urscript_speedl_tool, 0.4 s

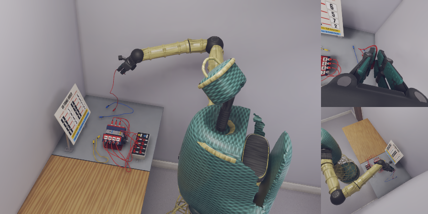R -180 1085 1649, -48 77 42, 39 -25 89, 9. Base. Camera 1534, 5 65 76, 100 -8 0

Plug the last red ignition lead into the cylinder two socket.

speedl(in_tool([0.105, 0.052, -0.141, -0.08, 0.17, 0.03]), a=5)
rq_move(255)
set_base([0.000, 0.000, 0.000])
